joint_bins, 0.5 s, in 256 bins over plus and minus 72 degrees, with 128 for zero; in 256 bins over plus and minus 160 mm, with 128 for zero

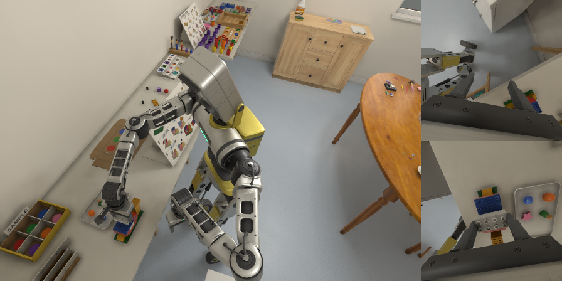R joints 80 -5 -94 56 -97 82 13, 489 69 897, 0 0 -100, 76 -65 -1, 62. L joints 96 64 -110 141 81 -79 -9, 279 210 947, 0 0 -100, 100 7 0, 74. Torso joints 450. Base. Camera 421 579 1892, -34 -58 -74, -91 41 10

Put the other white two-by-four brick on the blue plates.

125 127 126 127 126 125 128 122 128 128 128 128 128 128 128 173 128 128 128 128
